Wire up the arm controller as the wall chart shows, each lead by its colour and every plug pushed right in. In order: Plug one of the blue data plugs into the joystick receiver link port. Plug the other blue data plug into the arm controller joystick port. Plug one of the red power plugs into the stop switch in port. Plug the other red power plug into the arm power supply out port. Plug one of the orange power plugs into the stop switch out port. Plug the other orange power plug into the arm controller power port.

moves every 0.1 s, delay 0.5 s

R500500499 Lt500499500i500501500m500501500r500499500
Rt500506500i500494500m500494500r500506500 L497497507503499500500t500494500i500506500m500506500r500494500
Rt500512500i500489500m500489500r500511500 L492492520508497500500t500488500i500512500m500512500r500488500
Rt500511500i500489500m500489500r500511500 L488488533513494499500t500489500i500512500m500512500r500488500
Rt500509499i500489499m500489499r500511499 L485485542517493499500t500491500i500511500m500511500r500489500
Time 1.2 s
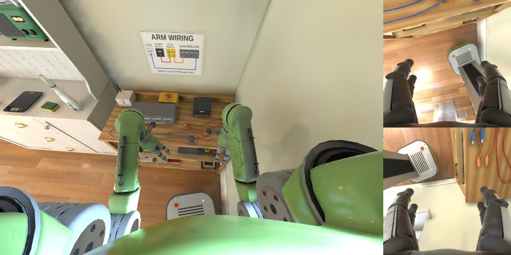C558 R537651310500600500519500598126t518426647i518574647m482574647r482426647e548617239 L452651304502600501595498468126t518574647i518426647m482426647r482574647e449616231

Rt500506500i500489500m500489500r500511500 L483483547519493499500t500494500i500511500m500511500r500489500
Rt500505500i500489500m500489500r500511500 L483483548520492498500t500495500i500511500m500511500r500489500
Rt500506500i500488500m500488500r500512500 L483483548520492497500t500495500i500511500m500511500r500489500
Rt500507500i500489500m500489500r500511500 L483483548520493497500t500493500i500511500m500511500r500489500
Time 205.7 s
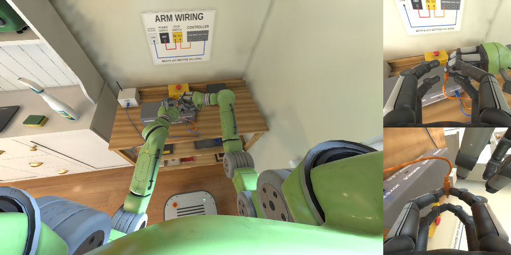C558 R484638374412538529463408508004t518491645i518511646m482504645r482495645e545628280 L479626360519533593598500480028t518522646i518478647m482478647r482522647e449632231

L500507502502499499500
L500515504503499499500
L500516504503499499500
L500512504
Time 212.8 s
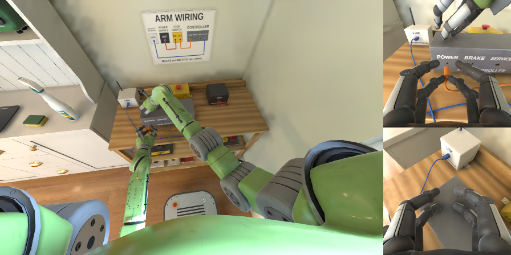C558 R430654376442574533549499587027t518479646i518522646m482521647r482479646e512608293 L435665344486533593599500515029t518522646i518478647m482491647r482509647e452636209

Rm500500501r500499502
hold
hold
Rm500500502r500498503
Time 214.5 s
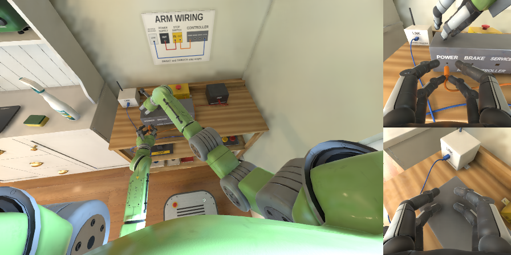C558 R429654377441573534549499587027t518479646i518522646m482521647r482479646e512609294 L435665345486532594599500515029t518522646i518478647m482491647r482509647e451636211

L499503506
L499502505
Rr500495502 L499501505
Rm500502500 L499500505
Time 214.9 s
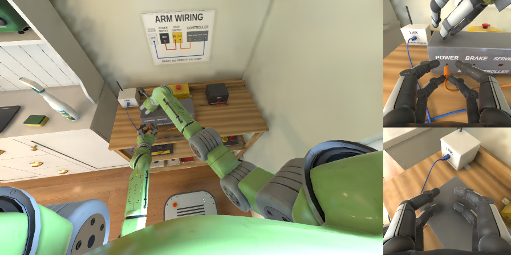C558 R429654377441573534549499587027t518479646i518522646m482521647r482480646e512609295 L435667348488532594599500513029t518522646i518478647m482491647r482509647e451637215

hold
Rr500494502
Rm500502501r500494503
hold
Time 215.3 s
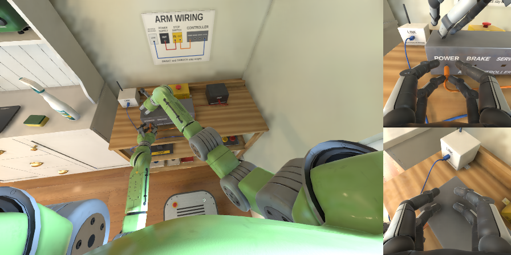C558 R429654377441573534549499587027t518479646i518522646m482521647r482479647e512609295 L434669351489532594599500512029t518522646i518478647m482491647r482509647e451638217

hold
L499501503
R501518499r500493503 L498501504
R501518498 L498501505
L499500506
L500500507m500501499r500498499
R501519498 L500500507
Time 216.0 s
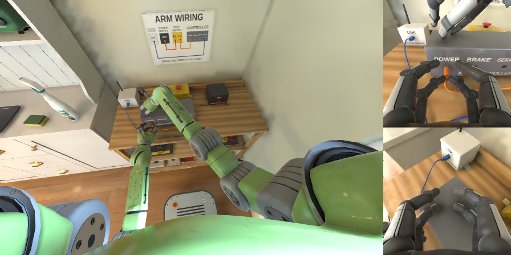C558 R429654377441573534549499587027t518479646i518522646m482521646r482479646e512609295 L434669352489533594599500512029t518522646i518478647m482491647r482509647e451638218

Rm500502502r500492504 L499500508m500501500
L498501508r500498500
R501519498r500491504 L497500508
R501520498 L497498509
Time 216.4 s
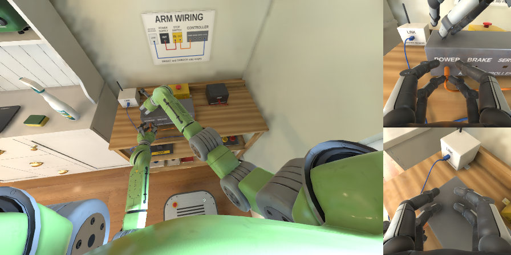C558 R429654377441573534549499587027t518479646i518522646m482522646r482480646e512609295 L434669353489533594599500512029t518522646i518478647m482491647r482509647e451638219

Rr500490503 L498497510
R501520498r500489503 L499497511
L499499512
R501521497m500501500r500488503 L498500512
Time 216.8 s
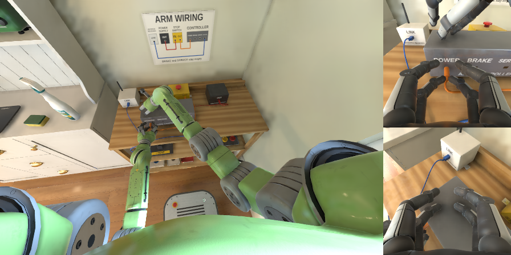C558 R429654377441573534549499587027t518479646i518522646m482522647r482480646e512609295 L434669353489533594599500512029t518522646i518478647m482491646r482510647e451638220

L498500511
Rr500487503 L497498511
hold
Rm500499500r500486503 L499497511r500498500
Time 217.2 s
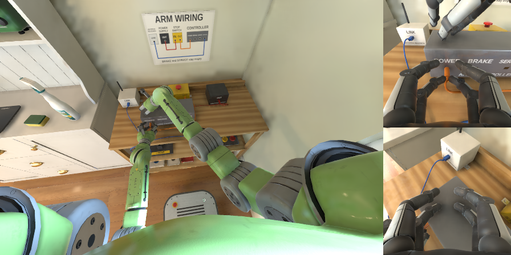C558 R429654377441573535549499587027t518479646i518522646m482522647r482481647e512609295 L434669354489534594599500512029t518522646i518478647m482491646r482511647e451638221

R502520498r500485503 L499498508
R502519499r500484503 L500499504
R502519500m500498500 L500499501
R501518500m500499501r500485504 L500500498
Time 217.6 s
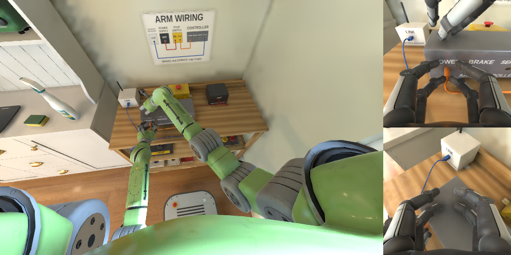C558 R429654377441572535549498587027t518479646i518522646m482523647r482481646e512609294 L434669355489534593599500512029t518522646i518478647m482492646r482511647e450639222

Rr500486504 L500500498
hold
Lr500499500
Rm500503501
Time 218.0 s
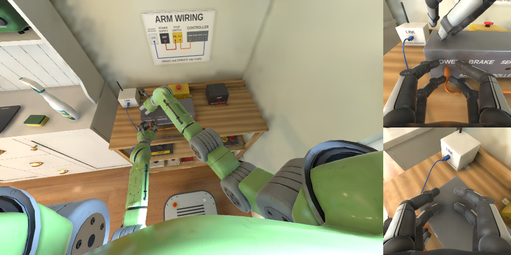C558 R429654377441573535549499587027t518479646i518522646m482522646r482480646e512609294 L434669355489534593599500512029t518522646i518478647m482491646r482511647e451638221

Rr500488504
Rm500504502 Lm500501500r500498500
Rr500488505
Rm500504502 L499502500
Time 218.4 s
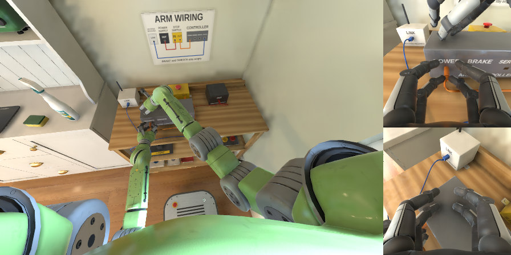C558 R429654377441573534549499587027t518479646i518522646m482519646r482477646e512609294 L434669353489532594599500512029t518522646i518478647m482490647r482511648e451638219

R500518498
Rm500504501 L499501500m500501500
Rm500505501
L499501501
Rt500496500i500503500m500509501r500483503 Lt500498500i500501500m500489498r500511498
Rt500490500i500509500m500516501r500476503 Lt500504500i500496500m500480498r500519497
Rt500486500i500514500m500523500r500468501 Lt500510500i500490500m500478498r500524497
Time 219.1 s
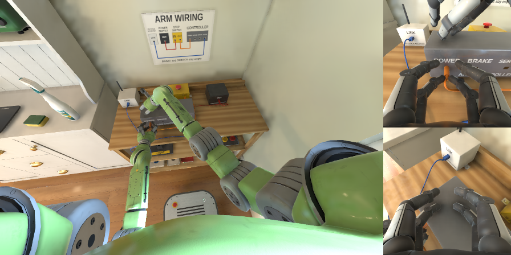C558 R429654377441573534549499587027t518479646i518522646m482520647r482478647e512609295 L434669353489532594599500512029t518522646i518478647m482490648r482511648e451638219

Rt500483500i500518500m500530499r500459499 Lt500515500i500485500m500480500r500521500
R500518497t500487500i500514500m500529498r500457497 Lt500517500i500482500m500483501r500518501
Rm500522497r500460496 Li500487500r500511501
Rm500512498r500467496 Lm500493500
Rm500506500r500478497
R502513497m500502501r500492499
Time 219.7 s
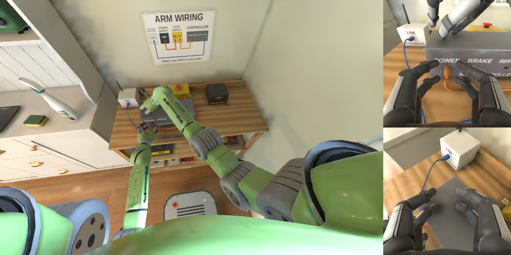C558 R429654377441573534549499587043t518470646i518529646m482529646r482476646e512608294 L434669353489532594599500512035t518526647i518475647m482474646r482526646e451638219

R503501498m500498502r500503502
R504488499m500495503r500522504 L501500500
R506473499m500492502r500525503 L502496498
R514464499499501501500m500490501r500521502 L502490493
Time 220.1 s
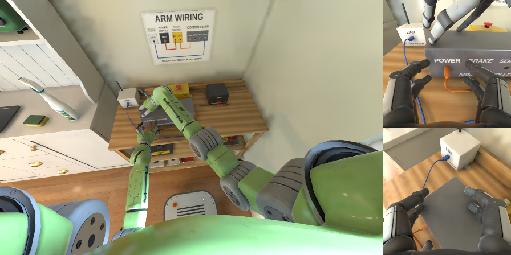C558 R429654377440573534549500587069t518457646i518542646m482555644r482438644e512609294 L434669353489533594599500512068t518542647i518458647m482458647r482542647e451638218

R533469498499503500500m500491500 L502483488
R551477498499506499500 L503476486
R559485499499508499500 L504470486
R561489500499509499500 L503467492499500500500
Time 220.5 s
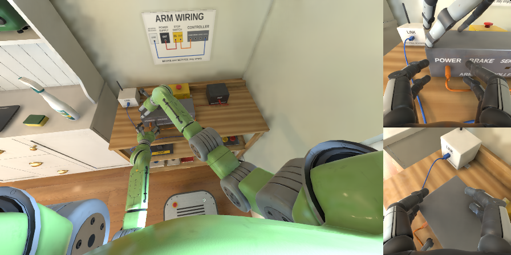C558 R430653376442574534549499587069t518457646i518542646m482555645r482436645e513608293 L434669352489533594599500512070t518543647i518457647m482457647r482543647e452638218

R561491501499510499500 L498465514495501500500
R561492501499511499500 L494465537492502500500
R561493501499511499500e522507486 L492469551490503500500
R561492500499511499500 L491476555489504500500
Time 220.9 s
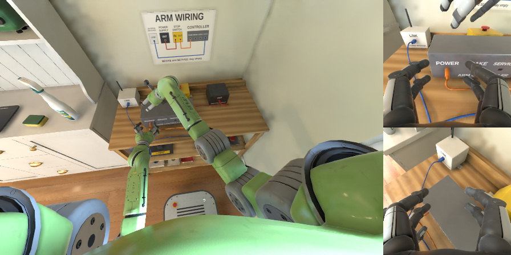C558 R443640376444574536553499585070t518457646i518542646m482544646r482456647e520607289 L435663349489533594599500512070t518543647i518457647m482457647r482543647e452636213

R561492500499511499500 L490477555489504500500
R561491499499510499500e517506489 L490476553489504500500
R562491499500510499500 L488472552489504500500
R562492500500511499500 L487470541489503500500
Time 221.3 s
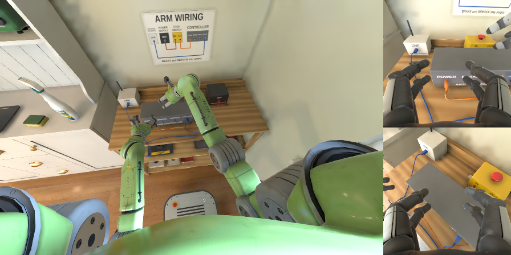C558 R468636377450575543565500576070t518457646i518543646m482544646r482457647e531609282 L434648354491538592599500510070t518543647i518457647m482457647r482543647e451634221

R561492500500511499500 L492472503489503500500
R561492499500511499500 L499477464489504500500
R562490497501511500500 L504483444489504499500
R561490497501511500500 L506489442490504499500
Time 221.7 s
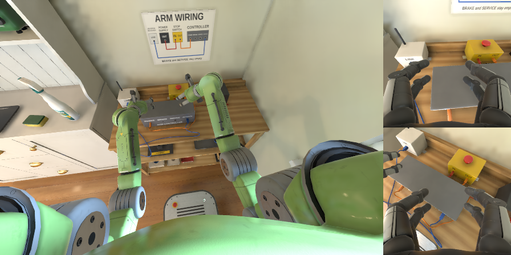C558 R494632377457576549576500565070t518457646i518543646m482544646r482457647e539612276 L430639378496552585600501504070t518543647i518457647m482457647r482543647e446628251

R561491499501511500500 L506495454491503499500
R558493501501510500500 L504498471493502500500
R545495502501508500500 L502500487
R531497501501506500500
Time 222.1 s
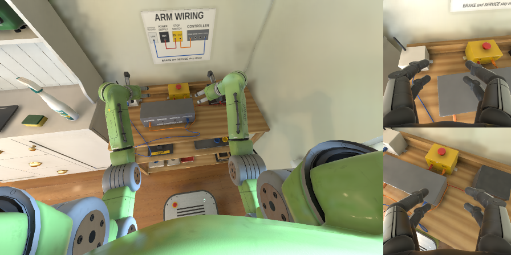C558 R520629377466576556585500553070t518457646i518543646m482544646r482457647e546612270 L427627380500565576600502498070t518543647i518457647m482457647r482543647e442618263

R515498499 L500501498
R504498498
hold
hold
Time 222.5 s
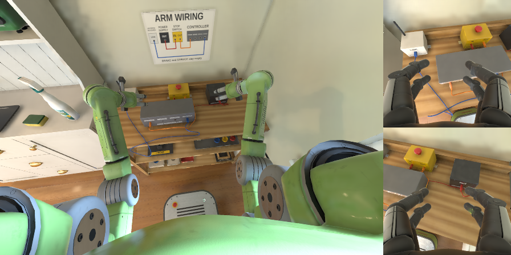C558 R546625378473574562592500540070t518457646i518543646m482544646r482457647e551611271 L429624362503573568600501494070t518543647i518457647m482457647r482543647e443616255

hold
hold
hold
L501499498
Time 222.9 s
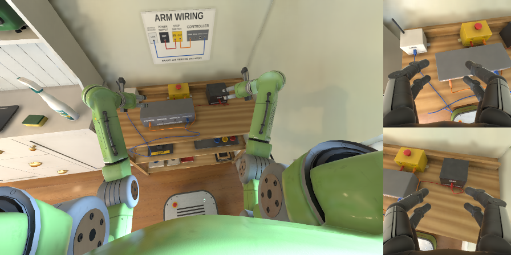C558 R554624378476574563594500535070t518457646i518543646m482544646r482457647e553610270 L429624360504574567600501494070t518543647i518457647m482457647r482543647e443616253

hold
hold
hold
hold
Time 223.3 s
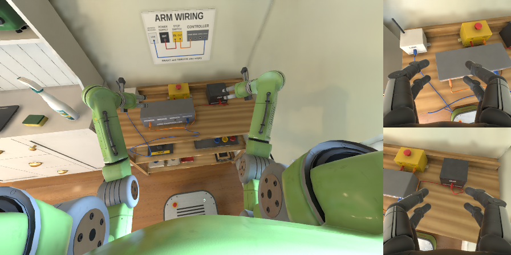C558 R554624378477574563594500535070t518457646i518543646m482544646r482457647e553610270 L429624360504574567600501494070t518543647i518457647m482457647r482543647e443616254

hold
hold
hold
hold
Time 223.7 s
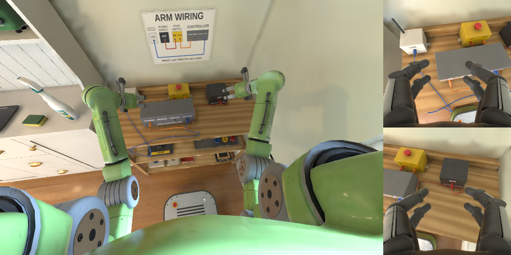C558 R554624378477574563594500535070t518457646i518543646m482544646r482457647e553610270 L429624360504574567600501494070t518543647i518457647m482457647r482543647e444616253

hold
hold
hold
hold
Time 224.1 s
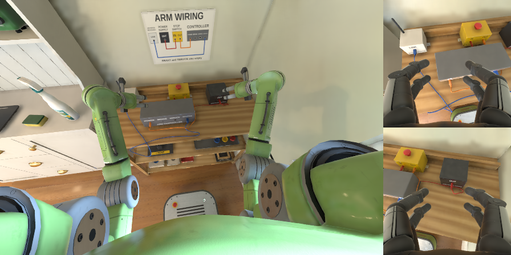C558 R554624378477574563594500535070t518457646i518543646m482544646r482457647e553610270 L429624360504574567600501494070t518543647i518457647m482457647r482543647e444616253

hold
hold
hold
hold
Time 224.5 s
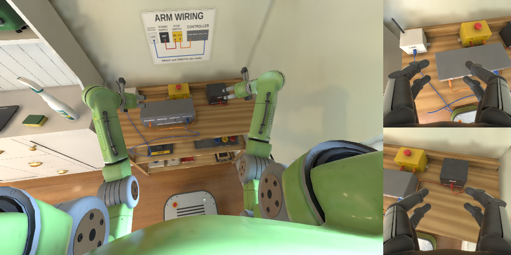C558 R554624378477574563594500535070t518457646i518543646m482544646r482457647e553610270 L429624360504574567600501494070t518543647i518457647m482457647r482543647e444616253

done
